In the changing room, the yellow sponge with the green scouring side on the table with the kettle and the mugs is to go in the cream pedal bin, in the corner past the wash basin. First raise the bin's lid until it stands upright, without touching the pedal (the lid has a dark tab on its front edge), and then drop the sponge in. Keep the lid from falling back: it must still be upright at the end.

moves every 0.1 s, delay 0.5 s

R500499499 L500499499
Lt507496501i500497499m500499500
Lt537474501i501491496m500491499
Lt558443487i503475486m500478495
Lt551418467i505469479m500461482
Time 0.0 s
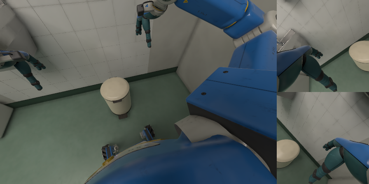C558 R507564370500600500459500591096t515488623i521606624m504606625e595542332 L403574321500600500541500409096t515512623i521394624m504394625e366550232 E476557

Lt512411453i505470475m500464479
Lt487436463i503484485m500480487
Lt479466479m500490491
Lt486487492i500497496
Lt491495498i500499498
L505507503501501500500t495497499
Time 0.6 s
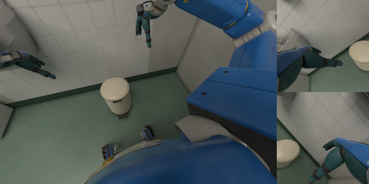C558 R506564370500600499459500591096t515488623i521606624m504606625e595542332 L403574320500600500541500409067t579447605i525367609m504363615e366550232 E476557

L511520508501503500500i500500499
L518534514502505500500i500499499
L523543518502507501500i500499499
L526548520503508501500
L527549520503508501500i500498498
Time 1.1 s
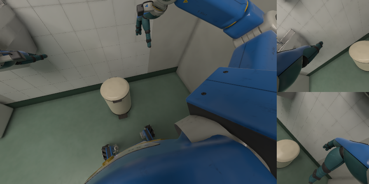C558 R506564370500600500459500591096t515488623i521606624m504606625e595542332 L403574321500600500541500409030t558398575i526358599m504347602e366550232 E476557

L528550518503508500500i500498497
L529550514503508500500i500499498
L530550508504508500500
L531550502504507501500i500499499e512531503
L532549495503507501500i500499499
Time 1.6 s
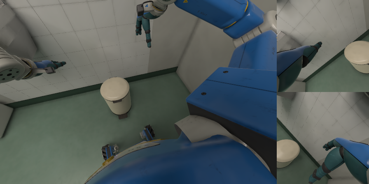C558 R506564370500600500459500591096t515488623i521606624m504606625e595542332 L412591328499600503533503406028t555396575i526359600m504347602e368561239 E476557

L533549489503508500500
L533547483503508500500i500498498
L533546478503507500500i501498497
L533544474503507500500i500499498
L531542471503507500500e513526482
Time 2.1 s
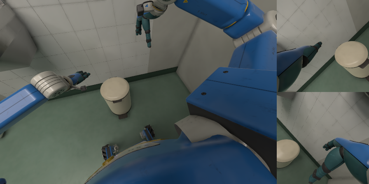C558 R506564370500600499459500591096t515488623i521606624m504606625e595542332 L426617334499600508520508402028t555396575i526360601m504347602e375578244 E476557

L531541469502506500500i500500499e513525481
L531540468502506500500i500500499e515525480
L530542469502506500500e518526479
L528544472502506501500i501495494e519524480
L524547477502505501500e520523483
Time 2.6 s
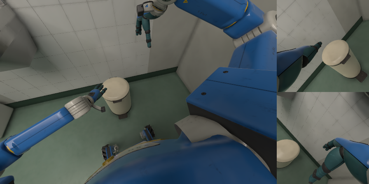C558 R506564370500600499459501591096t515488623i521606624m504606625e595542332 L442641326500599512507512401028t555396575i526359600m504347602e382594239 E476557

L519549485502504500500i501495494e520520487
L511550494e519517492
L504549503
L499544507500501500500
L498536507i500497496
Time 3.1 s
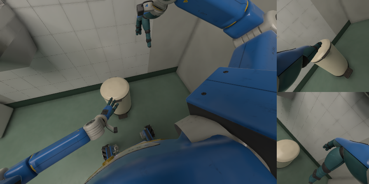C558 R506564370500600499459500591096t515488623i521606624m504606625e595542332 L458662311501599516497516401027t555396575i526362603m504347602e390607229 E476557

L498522505
L499509503
hold
hold
hold
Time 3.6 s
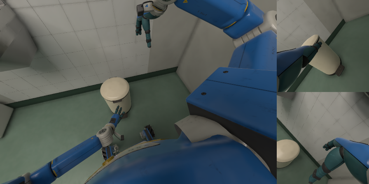C558 R506564370500600499459500591096t515488623i521606624m504606625e595542332 L463687309501599517493517402028t555396575i527360601m504347602e399615226 E476557

hold
hold
L499498499
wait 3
L497500511
L494499521e500497518
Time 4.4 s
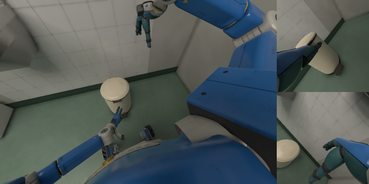C558 R506564370500600499459500591096t515488623i521606624m504606625e595542332 L462693311501599517492517402028t555396575i526359601m504347602e402617226 E476557

L494491524e496494521
L495482516e492492515
L497473509e488490509
L498467504e486489506
L499460504e485487507
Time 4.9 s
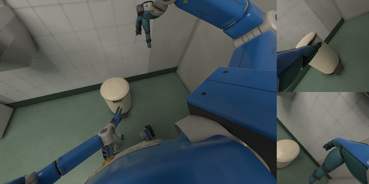C558 R506564370500600500459500591096t515488623i521606624m504606625e595542332 L462693312501599517492517402028t555396575i526359601m504347602e402617227 E476557

L498454507e484484510
L497450511500499500500m500498497e484481515
L495448515
L494447521m499497496
L492449525499500500500m499497497
